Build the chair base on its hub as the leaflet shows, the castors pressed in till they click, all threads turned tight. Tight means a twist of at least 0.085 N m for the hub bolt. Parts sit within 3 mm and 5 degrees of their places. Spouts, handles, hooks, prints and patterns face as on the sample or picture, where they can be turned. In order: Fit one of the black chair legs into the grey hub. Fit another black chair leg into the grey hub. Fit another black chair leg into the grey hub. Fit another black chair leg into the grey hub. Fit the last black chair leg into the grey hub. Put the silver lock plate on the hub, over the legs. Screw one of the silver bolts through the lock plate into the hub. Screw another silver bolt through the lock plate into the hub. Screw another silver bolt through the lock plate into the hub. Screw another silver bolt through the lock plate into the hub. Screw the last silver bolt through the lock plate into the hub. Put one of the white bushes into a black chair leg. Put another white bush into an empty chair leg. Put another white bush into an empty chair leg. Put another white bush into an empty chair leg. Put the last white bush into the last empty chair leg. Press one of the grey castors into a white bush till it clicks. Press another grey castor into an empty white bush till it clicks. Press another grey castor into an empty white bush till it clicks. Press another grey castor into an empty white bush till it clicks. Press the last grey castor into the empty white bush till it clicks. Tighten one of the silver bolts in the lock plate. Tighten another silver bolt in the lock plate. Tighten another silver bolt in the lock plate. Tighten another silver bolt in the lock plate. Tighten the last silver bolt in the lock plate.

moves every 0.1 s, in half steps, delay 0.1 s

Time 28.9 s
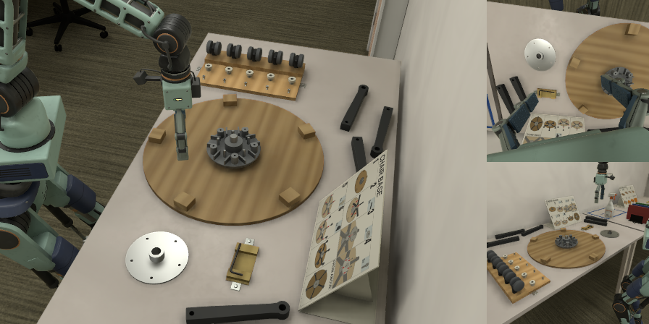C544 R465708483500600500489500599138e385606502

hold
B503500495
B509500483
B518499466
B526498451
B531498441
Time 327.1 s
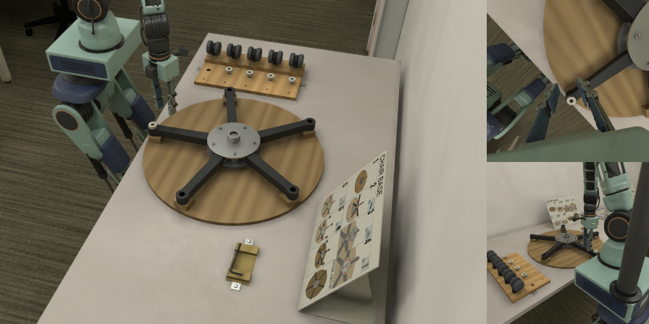C544 R445754576500600500578500437044e426611621

R578500594
R574500596
R571500598
R567500601
R564500601
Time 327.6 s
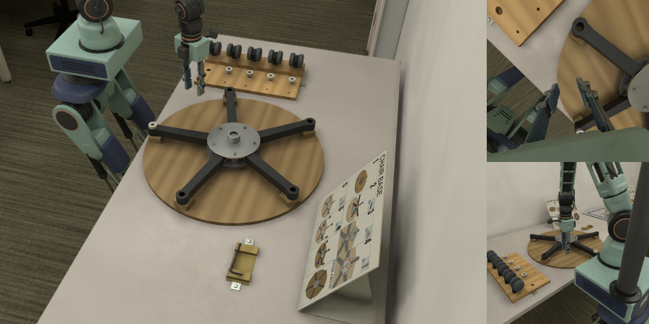C544 R466754602500600499578500437044e428612637

R561500602
R558500607
R555500608e503522563
R552502610e503526563
R547506610
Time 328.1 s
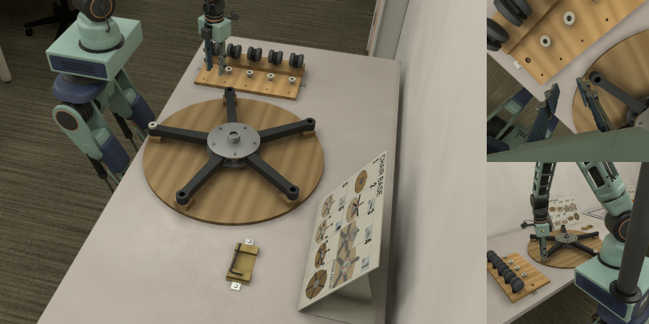C544 R482754631500600500578500437044e430617654

R538524597
R533548579
R521554549
R509546520
R501526503
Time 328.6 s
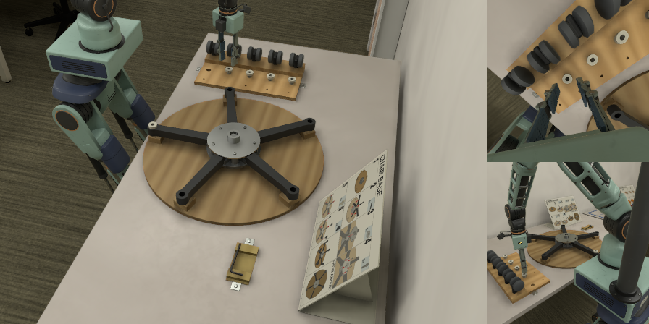C544 R492762655500600499578500437044e435627668

R501510498
R501502498500498500500
hold
R500500500500500500500
hold
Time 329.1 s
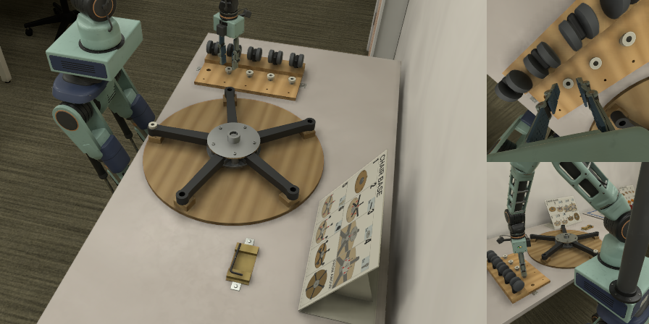C544 R492766655500600500578500438044e437629668

hold
R498512499500500500492
R498522499
R498522499
R501514498
hold
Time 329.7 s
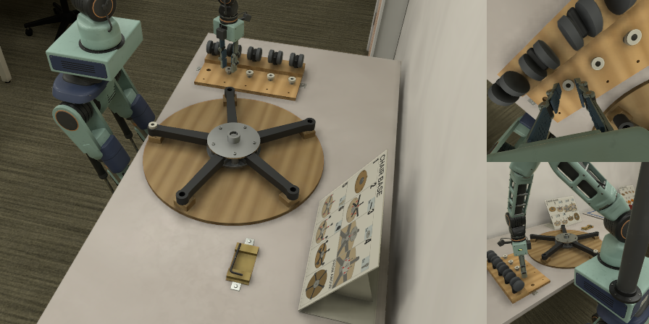C544 R492770655500600500578500438036e439631668

R500502500
R499502502500500500476
hold
R500500500
hold
hold
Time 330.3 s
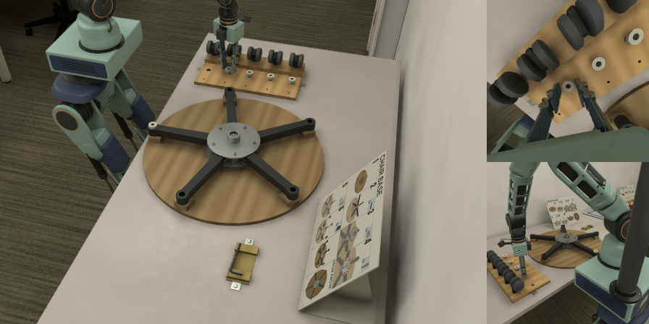C544 R492770655500600500578500437036e439631668

hold
hold
hold
hold
hold
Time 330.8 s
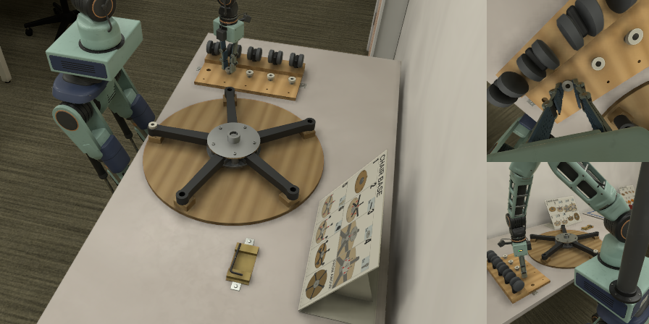C544 R492770655500600500578500437024e439631668

hold
hold
R500486500
R500472500
R499454497
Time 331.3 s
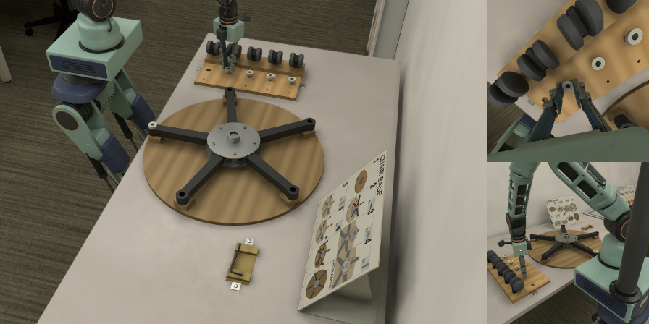C544 R492769655500600500578500438024e439631668

R501440491
R500424474
R501418453
R502432426
R502456407
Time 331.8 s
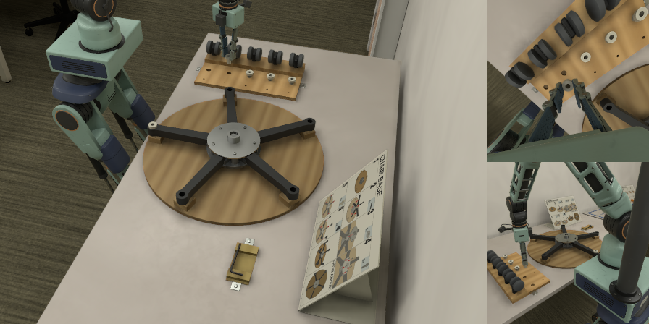C544 R492752649501600500578499438024e430621663

R503480393
R502496391
R503510401
R502516409
R501522437
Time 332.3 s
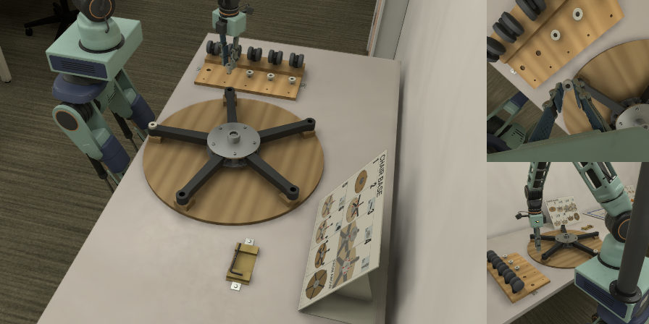C544 R493747622500600500578500437024e434618650

R501524465
R501516487
R500506496
hold
R500500500
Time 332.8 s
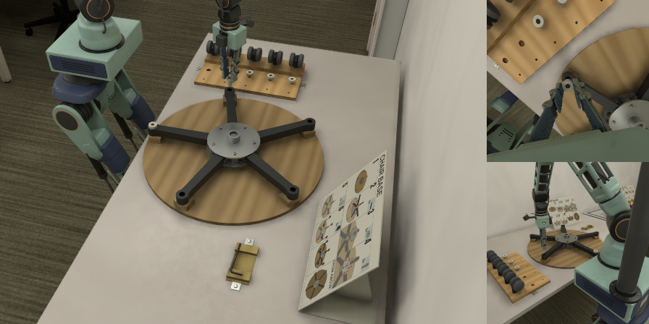C544 R493751612500600500578500438024e439621646

hold
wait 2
R500512500
R500522500
R500520500
R500514500
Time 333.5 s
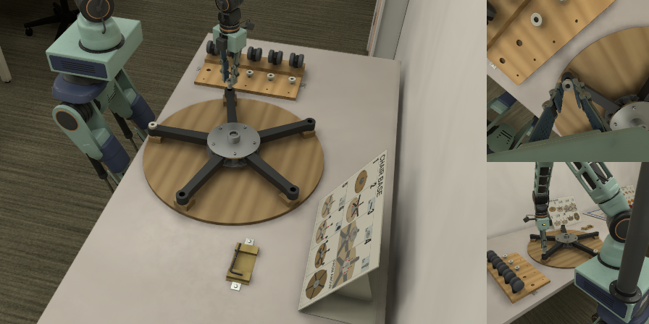C544 R493754612500600500578500437024e440622646

R498512499
R500512500
hold
R500502500
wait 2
R500510500
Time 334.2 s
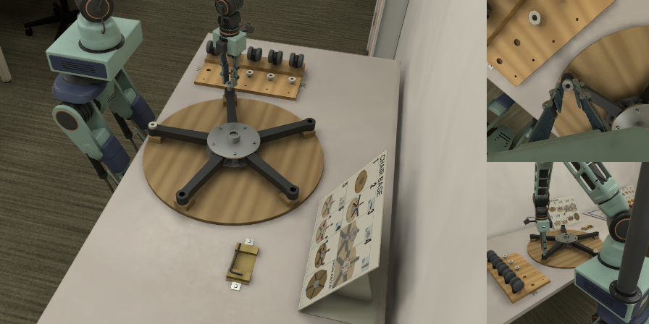C544 R493756612500600500578500437024e442623646

R500518500
R500522500
R500524500
R500526500
R500526500
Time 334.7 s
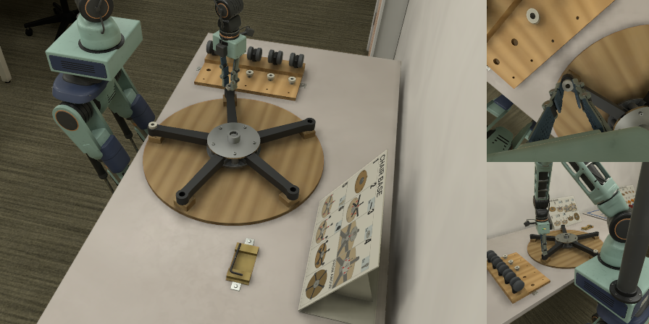C544 R493760612500600500578500438024e444625646

R500524500
R500520500
R500520500
hold
R500512500
R500504500
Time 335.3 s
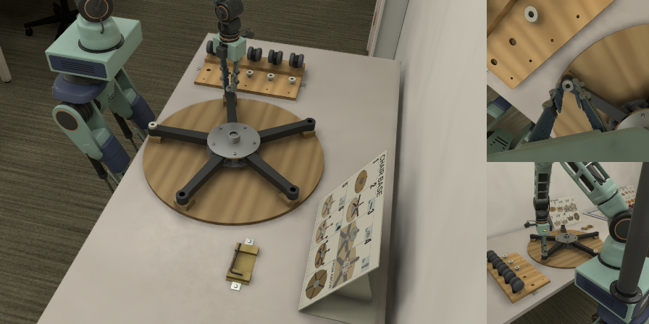C544 R493761612500600500578500437024e446626645

hold
hold
R500500500
hold
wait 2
R500500500500500500515
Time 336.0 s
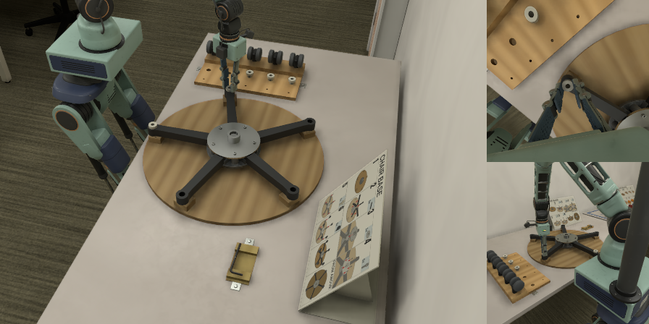C544 R493761612500600500578500437024e445625645

hold
hold
hold
R500500500500500500505
R500490500
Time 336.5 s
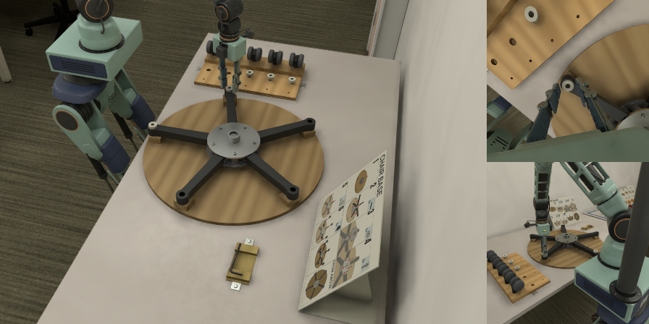C544 R493761612500600500578500437041e445625645

R501480503
R511472524
R524470548
R538476575
R548488593
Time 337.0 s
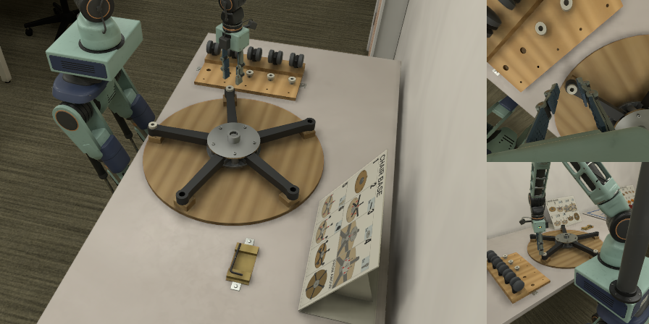C544 R497755620501600500578500437044e442624648

R551500600
R550512602
R544530591
R537548573
R523550543
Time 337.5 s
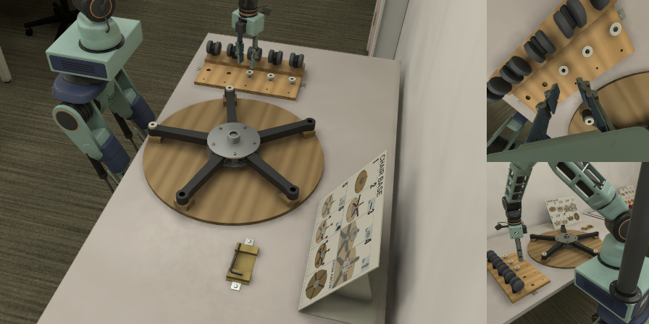C544 R509758646500600499578500437044e443631662

R509540520
R502524504
hold
R500502500
hold
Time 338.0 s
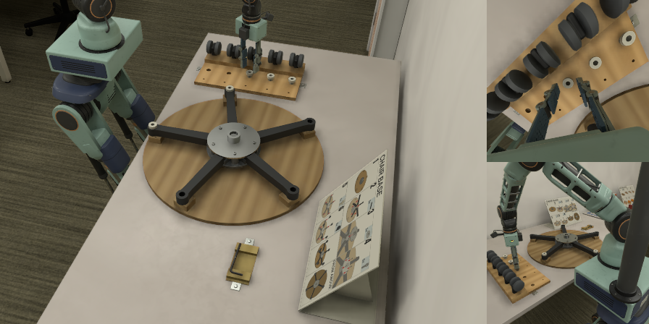C544 R512766650500600500578500437044e448637665

hold
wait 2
R500512500500500500492
R498522499
R499522497
R501514498
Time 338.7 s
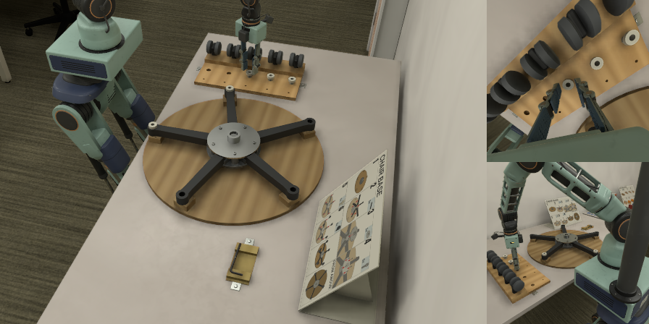C544 R512769650500600500578500437036e449639665

R500508500
hold
hold
R500500500500500500476
hold
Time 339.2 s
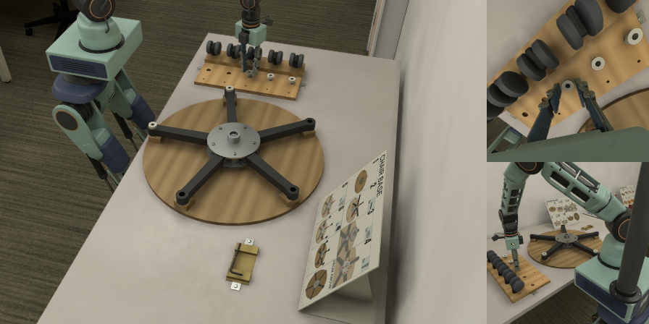C544 R512770650500600500578500437036e450640665

hold
hold
hold
hold
hold
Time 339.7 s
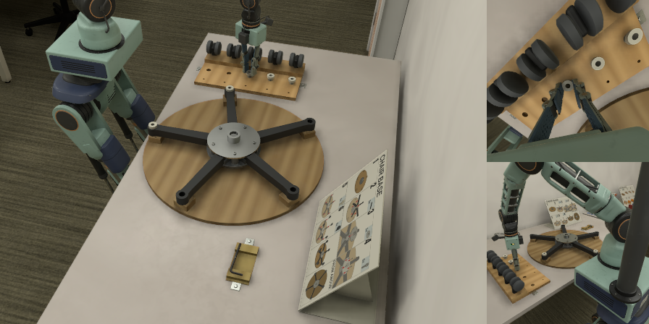C544 R512770650500600500578500437024e450640665

hold
R500486500
R500470500
R496450495
R491434485
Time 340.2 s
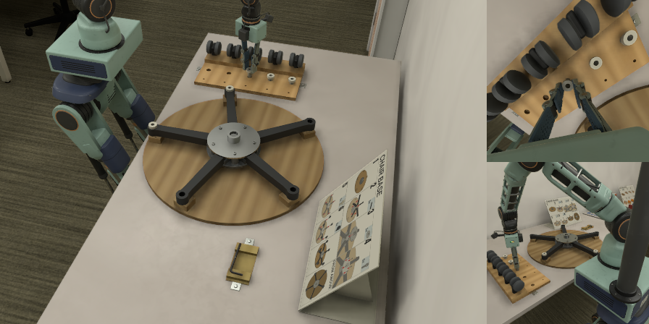C544 R511766650500600500578500438024e448638665

R478428460
R462430436
R451448415e465452462
R446470405
R442488400
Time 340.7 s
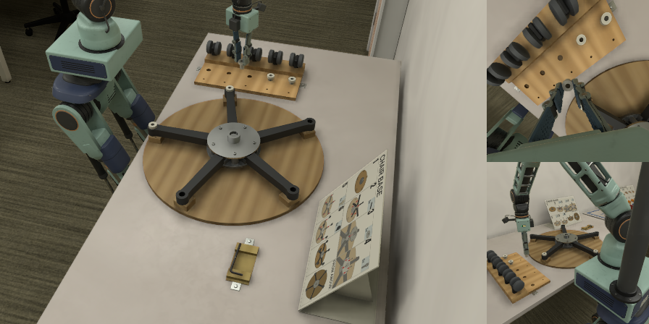C544 R502749634501600500578499437024e438624657

R440496396
R441500397
R441500397
R442500400
R442500400
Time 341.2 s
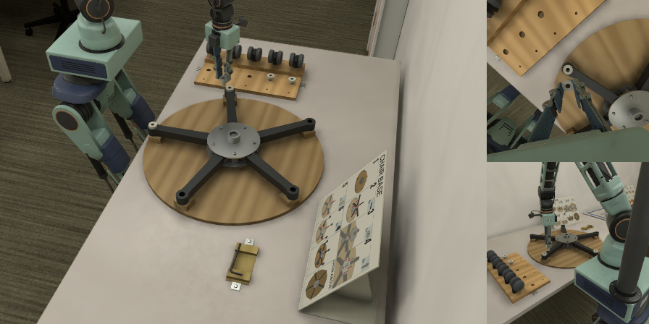C544 R486748606501600500578500438024e435617643

R441500397
R441500397
R441500397
R442500400
R442500400
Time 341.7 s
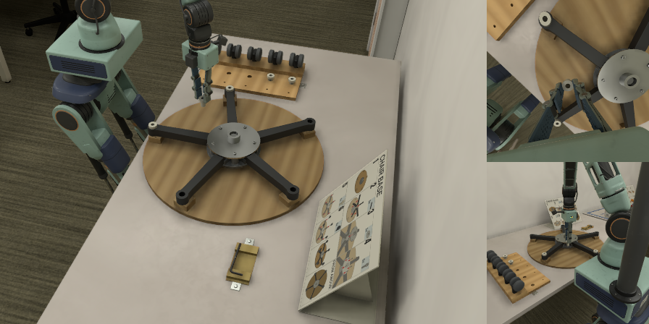C544 R470748578501600500578500438024e434615628

R440500399
R442500400
R441500397e512516444
R441500397
R443500399
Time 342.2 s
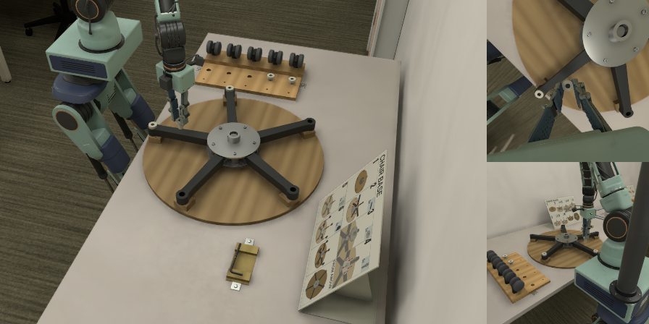C544 R454748550500600500578500438024e435617612

R443500399
R442500400
R446500410
R454500422
R468500445
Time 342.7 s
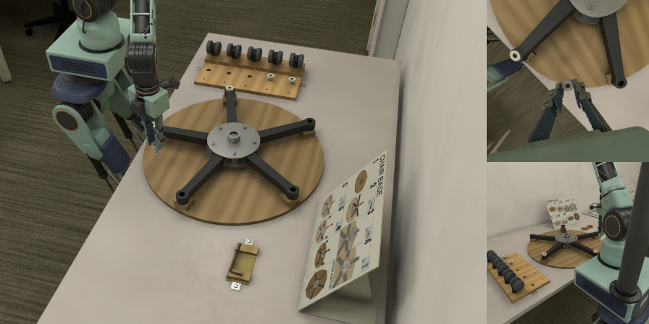C544 R439748523500600500578500437024e435623593

R481500467
R491500485
R498500496
hold
hold
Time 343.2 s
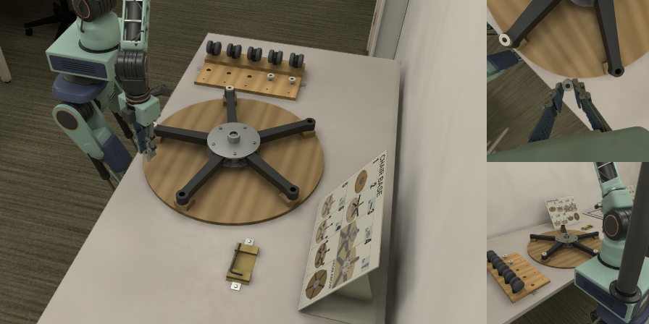C544 R435748517500600500578500438024e434626587

B503498500
B513492500
B527484500
B539477500
B545473500
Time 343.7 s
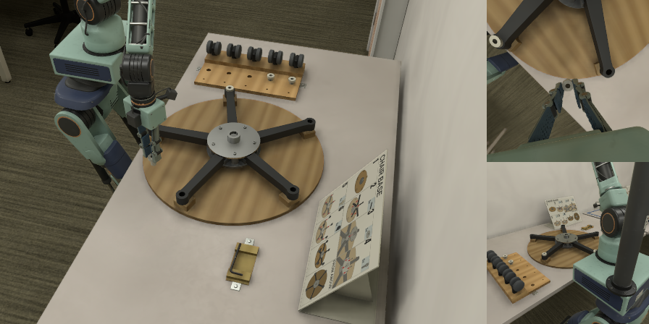C544 R441748510500600499578499437024e439626583

R501500498502500501500 B546472500
R500500500 B542475501
B535480501
B522487500
hold
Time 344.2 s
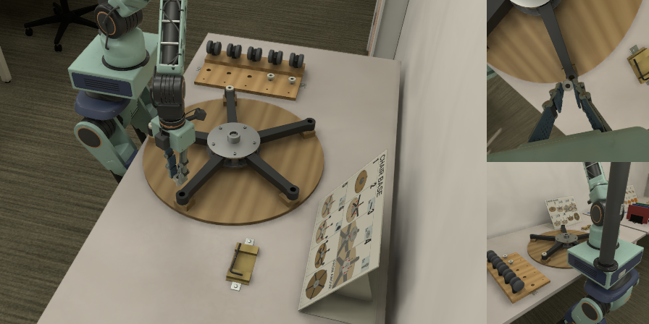C544 R460748491499600500578501438024e458626563

hold
hold
hold
hold
hold
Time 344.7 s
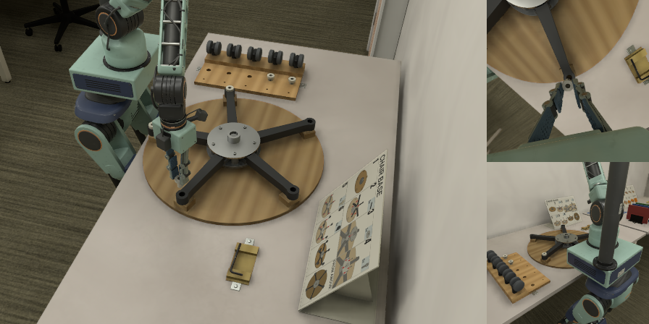C544 R460748491500600500578500438024e459626562

R500502500
R504510498
R505518496
R504514498
R501506498498500499500
hold
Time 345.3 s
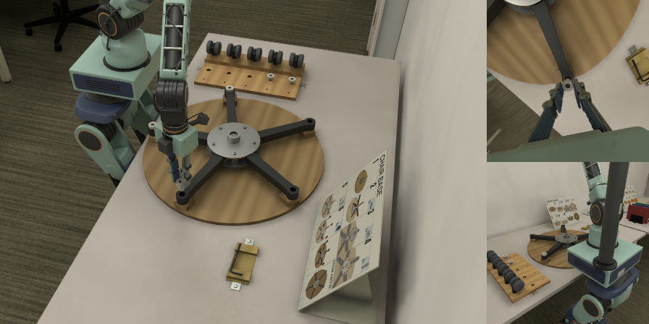C544 R461751490500600500578500438024e460628560

hold
hold
hold
hold
R500512500
R500522500
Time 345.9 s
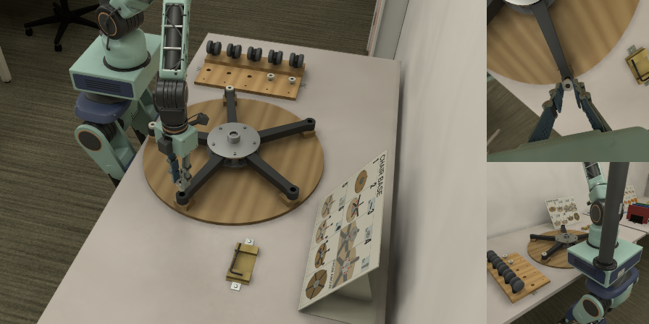C544 R461751490500600499578500438024e460627560

R498520499
R500514500
R499512502
R500512500
hold
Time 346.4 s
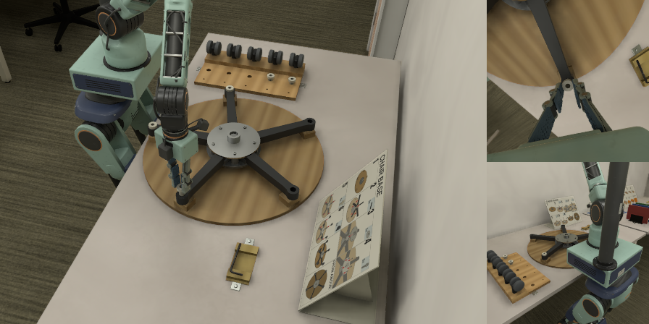C544 R460756490500600499578500438024e461629558

hold
R500502500
hold
R500504500
R500510500
R500518500
R500524500
R500528500
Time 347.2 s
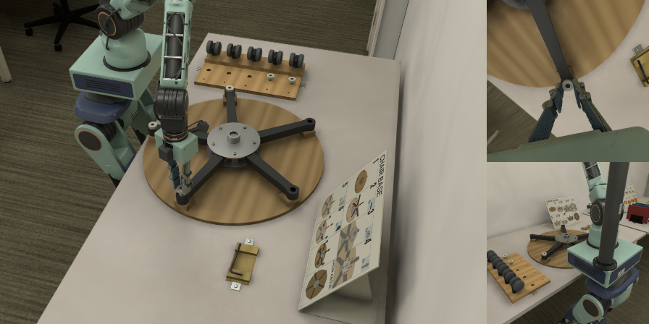C544 R460757490500600499578499438024e461630557

R500528500
R500526500
R500526500
R500524500
hold
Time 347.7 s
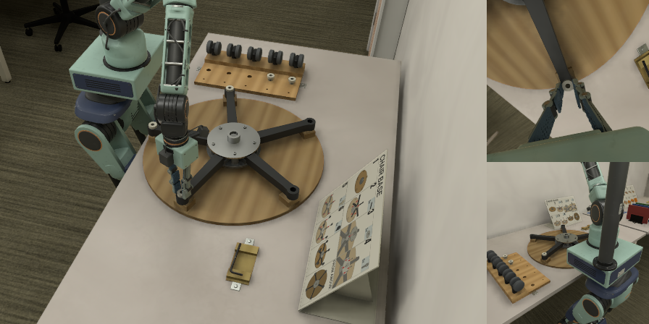C544 R460761490500600499578499438024e462632555

hold
R500514500
R499506502
R499504502
hold
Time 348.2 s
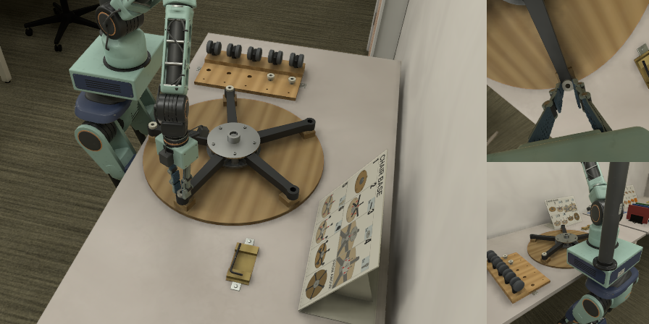C544 R460761490500600499578499438024e462632556

hold
R500504500500500500515
hold
hold
R499500502
R499492502500500500505
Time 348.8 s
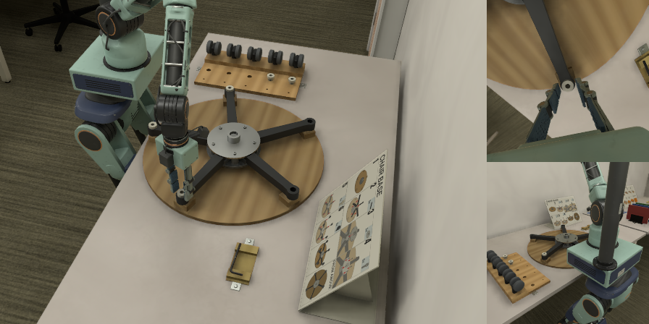C544 R460762490500600499578499438039e462632555

R502478501
R508466514
R517454537
R529456563
R540470586
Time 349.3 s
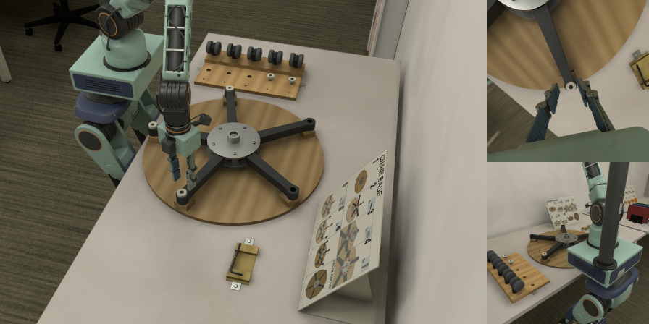C544 R463753496501600499578499438044e461627561

R547484602
R549492606
R549498606502500501500
R549500606
R551500607
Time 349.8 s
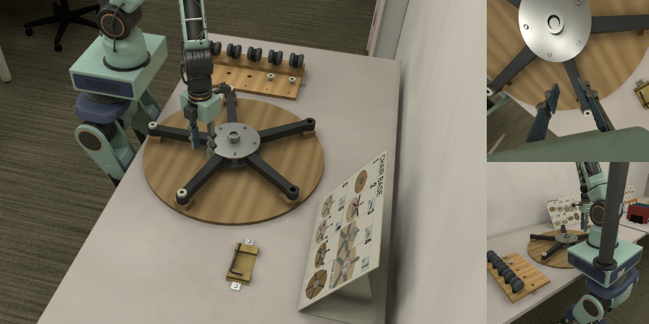C544 R476750524500600499578499437044e459618582

R550500609
R548500608e495490565
R549500606
R551502607
R549500606
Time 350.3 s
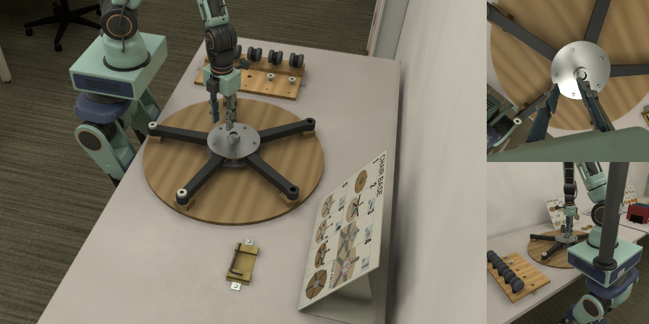C544 R489750553500600499578499437044e457614600

R549500606
R549500606
R551500607
R550500609
R549500606
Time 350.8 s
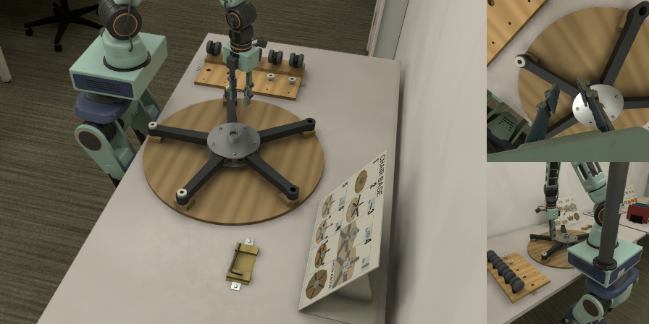C544 R503750583500600499578500437044e455614615

R549500606
R549500606
R551500607
R551500607
R549502606
